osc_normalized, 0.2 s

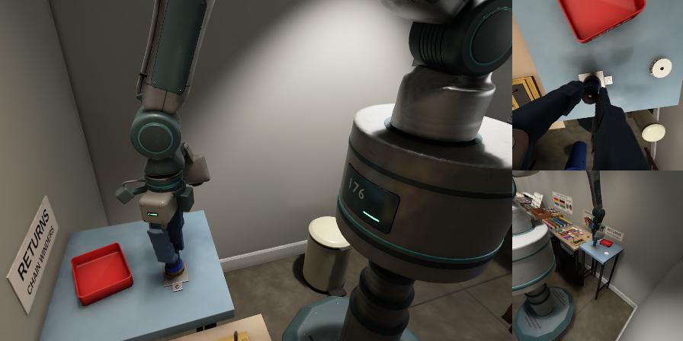R 539 -100 68, -1 0 -100, -51 -86 1, 24. Base. Camera 580 373 496, -36 -80 -49, -92 40 3

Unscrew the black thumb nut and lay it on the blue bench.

[0.009, -0.005, 0.001, 0.002, 0.001, 0.126, 0.73, 0.000, 0.000, 0.000]
